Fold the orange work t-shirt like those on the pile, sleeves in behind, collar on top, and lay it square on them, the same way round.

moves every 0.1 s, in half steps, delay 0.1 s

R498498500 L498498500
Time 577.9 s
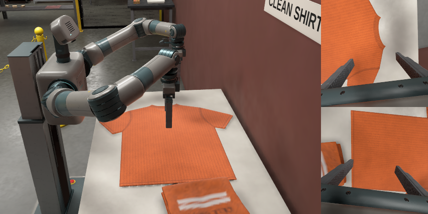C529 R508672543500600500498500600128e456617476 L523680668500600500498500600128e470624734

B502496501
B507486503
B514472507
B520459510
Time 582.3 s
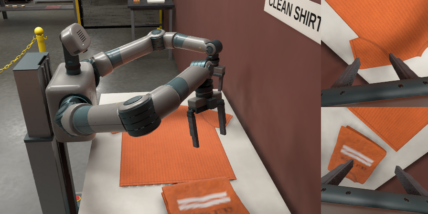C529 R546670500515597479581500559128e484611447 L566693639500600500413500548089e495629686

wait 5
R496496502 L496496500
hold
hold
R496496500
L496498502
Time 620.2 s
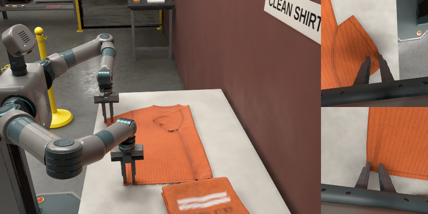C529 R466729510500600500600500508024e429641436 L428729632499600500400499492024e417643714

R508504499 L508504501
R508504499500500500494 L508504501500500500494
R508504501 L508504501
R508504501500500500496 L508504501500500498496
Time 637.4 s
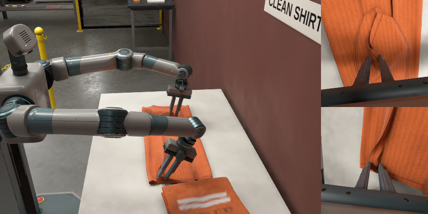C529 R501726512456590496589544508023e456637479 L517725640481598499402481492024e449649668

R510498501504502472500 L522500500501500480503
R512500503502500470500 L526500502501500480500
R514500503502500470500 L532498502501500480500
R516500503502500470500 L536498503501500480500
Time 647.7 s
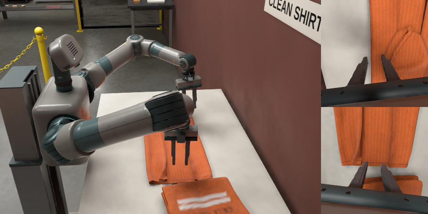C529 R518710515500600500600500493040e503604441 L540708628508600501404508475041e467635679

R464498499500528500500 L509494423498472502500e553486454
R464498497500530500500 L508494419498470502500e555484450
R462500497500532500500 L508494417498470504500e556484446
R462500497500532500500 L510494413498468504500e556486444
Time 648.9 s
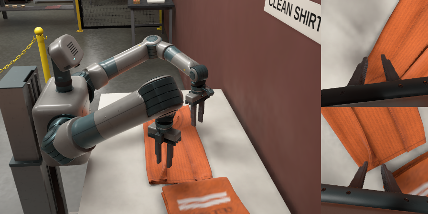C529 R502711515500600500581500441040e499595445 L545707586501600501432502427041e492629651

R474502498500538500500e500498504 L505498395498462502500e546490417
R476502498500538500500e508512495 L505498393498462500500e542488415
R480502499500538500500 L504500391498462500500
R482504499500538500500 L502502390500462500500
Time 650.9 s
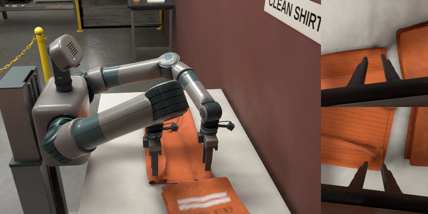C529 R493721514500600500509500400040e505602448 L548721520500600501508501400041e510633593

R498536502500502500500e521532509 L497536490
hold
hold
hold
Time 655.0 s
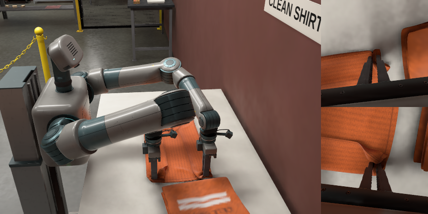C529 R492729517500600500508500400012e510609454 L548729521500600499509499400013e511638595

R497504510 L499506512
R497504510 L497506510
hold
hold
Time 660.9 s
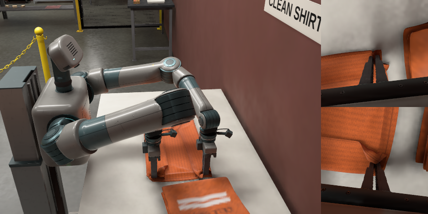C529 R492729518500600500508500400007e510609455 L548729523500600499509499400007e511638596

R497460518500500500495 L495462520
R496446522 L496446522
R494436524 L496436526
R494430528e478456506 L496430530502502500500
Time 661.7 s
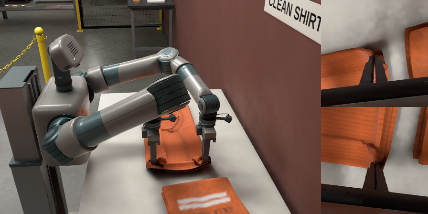C529 R492713525500600500508500400003e504598456 L548713530500600500508500400006e509628604

R493422545 L493420545
R493422547 L495422546
R493428547 L493426547
R493430547 L495430546
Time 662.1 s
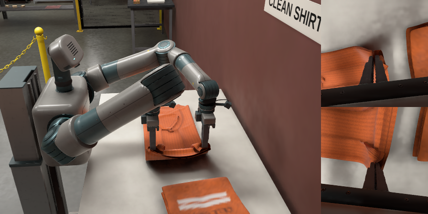C529 R491699533500600500508500400003e500590460 L547699538500600500508500400006e505619612

R493436543 L495436542
R493442541 L495442540
R495450536 L495450536
R496460530 L496456530
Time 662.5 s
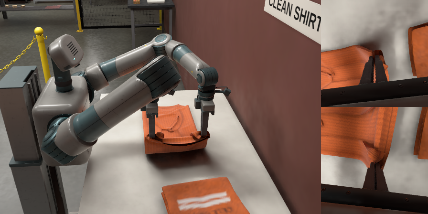C529 R490690539500600500508500400003e498587463 L546690544500600500508500400006e502616616

R495472520 L497470520
L497484510
R498494504
hold
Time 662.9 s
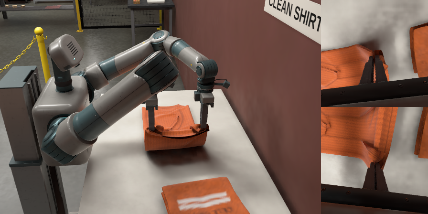C529 R490685543500600500508500400003e496585465 L546685548500600500508500400006e500613620

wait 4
L498498498
hold
hold
B500503500
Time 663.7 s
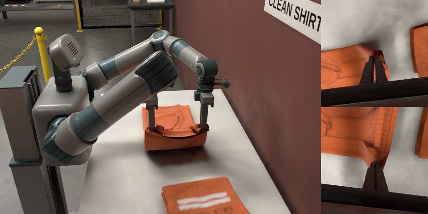C529 R490685543500600500508500400003e496586465 L546685548500600500508500400006e500613620

B500511500
R496498502 B500522500
B500534500
B500545500
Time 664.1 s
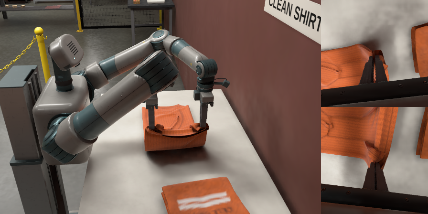C529 R490685547500600501508501400003e496586469 L546685551500600501508501400006e500613624

B500554500
B500561500
B500566499
B500568499
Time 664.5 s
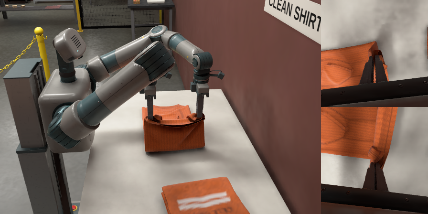C529 R488685573500600500508500400003e494585498 L544685577500600500508500400006e498613652

B500568500
B500565500
B500561500
B500554500
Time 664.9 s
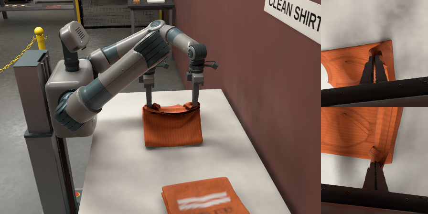C529 R485685601500600500508500400003e491585525 L541685605500600500508500400006e496613679

B500546500
L498498494 B500536500
B500525500
B500512500
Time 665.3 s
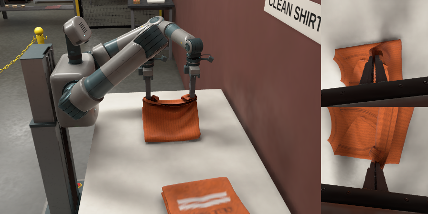C529 R484685618500600500508500400003e490585539 L540685622500600500508500400006e495613693

hold
hold
B500500500
hold
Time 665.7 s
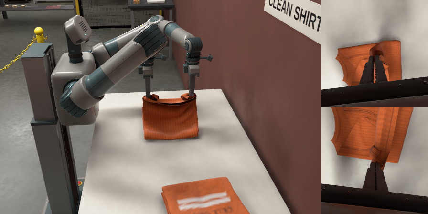C529 R484685619500600500508500400003e490585542 L540685624500600501508501400006e494613696

hold
hold
hold
hold
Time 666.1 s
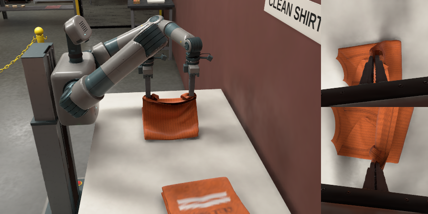C529 R484685620500600500508500400003e490585542 L540685625500600500508500400006e494613696

hold
hold
R497506508 L497504510
R495512518 L495512518
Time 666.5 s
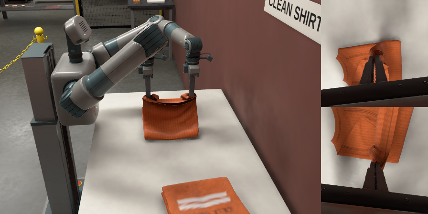C529 R484685620500600500508500400003e490586542 L540685625500600500508500400006e494613696

R494520528 L494518528
R494524534 L494524534
R495528538 L493526541
R495530542 L493530545
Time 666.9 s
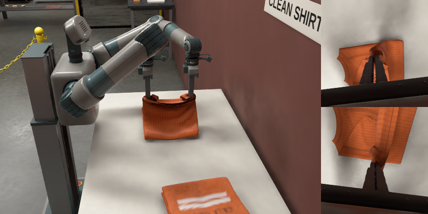C529 R483688624500600500508500400003e492587548 L539688629500600500508500400006e494615701

R493534547 L493534547
R491538549 L493536549
R492540551 L492540551
R492542553502500500500 L492542553
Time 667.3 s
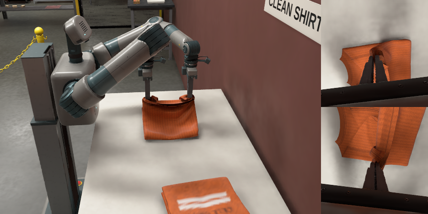C529 R483693631500600500508500400003e493589555 L538693635500600500508500400006e493617706

R494544555 L492544555
R494546555 L494546555
R494548555 L494546555
R492548555 L494548555
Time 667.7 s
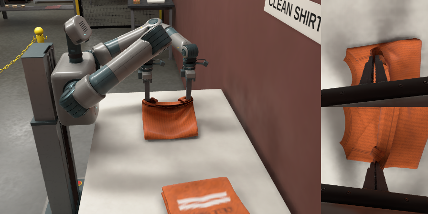C529 R482701641500600500508500400003e495594569 L538701645500600500508500400006e491622716

R492550553 L492548555
R494548553 L494548553
R494548551 L493546549
R495546546 L495546546e488524533
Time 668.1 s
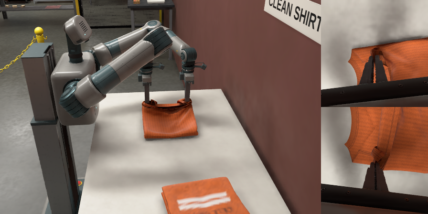C529 R481709650500600500508500400003e496600579 L537709654500600500508500400006e488627723

R495544540 L495546540
R497544536 L497542536
R494542532 L494542532
R496540528 L496538528
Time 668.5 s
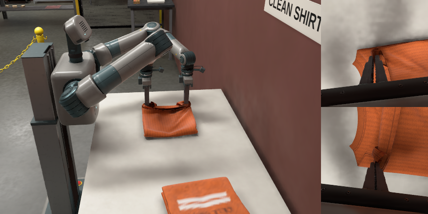C529 R480717656500600500508500400003e497605587 L536717661500600500508500400006e487631728

R496536522 L496536524
R497530518 L497530518
R497520510 L497520512
hold
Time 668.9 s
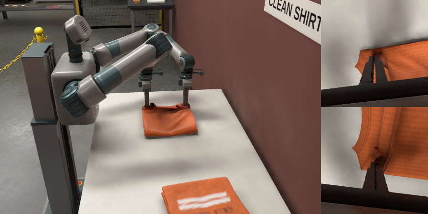C529 R480722660500600500508500400003e497608591 L536722665500600500508500400006e486633730

hold
R498500500 L498500498
hold
hold
hold
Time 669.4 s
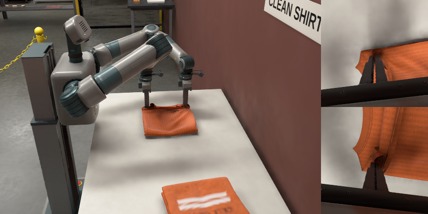C529 R480724661500600500508500400003e497609592 L536724665500600500508500400006e486634730

hold
hold
R500498496
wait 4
R498498498500500500516 L498498498500498500512
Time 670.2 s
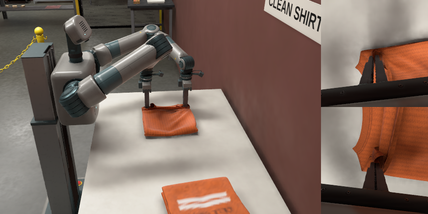C529 R480723661500600500508500400003e497609592 L536724665500600500508500400006e486634730

hold
hold
hold
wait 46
R498500502500500500503 L498500502500500500503
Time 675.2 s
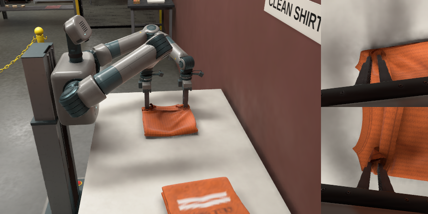C529 R480723661500600500508500400019e497609592 L536724665500600500509500400018e486634730

R497504510500500500503 L497504510
R495506518 L497506518
R496508522 L496506524
R496506526500500498500 L496504526
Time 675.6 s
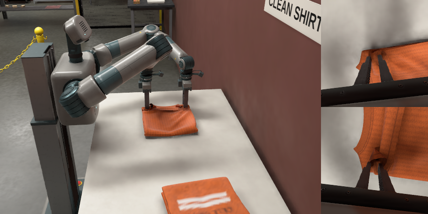C529 R480724663500600500508500400022e496610594 L536724667500600500509500400021e485635732

R496504528 L494504528
R494502530 L496502530
R494502532 L494502532
R494502534e505536520 L496500534
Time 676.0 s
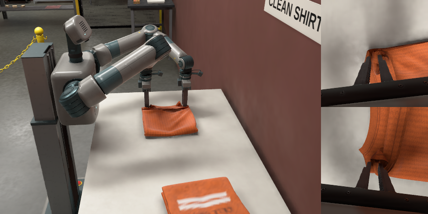C529 R479725667500600500508500400022e495612598 L535725672500600500509500400021e482636736

R495502538e508544522 L495500538
R497500540 L495500542
R497498542 L495500542
R497496536 L495496536500500500503
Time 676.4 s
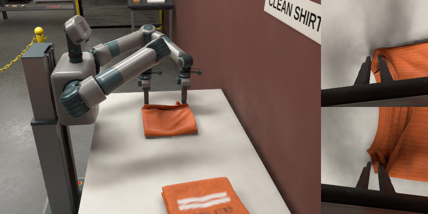C529 R479726674500600500508500400022e495618602 L534726678500600500509500400021e479637740

R496494526 L496492526e487494513
R497484516502500500503 L497480516e490486507
R497470508 L499468508e492484505
R496458504500500500503 L498458504502500500503
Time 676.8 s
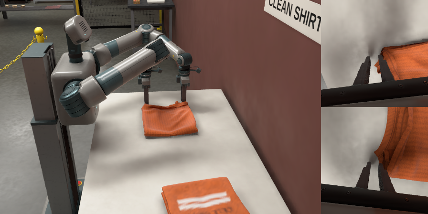C529 R479725678500600500508500400025e494618604 L534725683500600500508500400024e477636742

R498454502 L498454502
R498458498500500500503 L498458498500500500503
R500460494 L498462494
R499464488 L499464488500500500503
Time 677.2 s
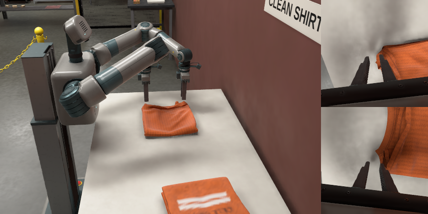C529 R478718679500600500508500400031e493614603 L534718684500600500509500400030e475632742

R501466484 L499466482
R499468480500500500505 L500468478
R498470476 L500470476
R498472474 L500472474500500500505
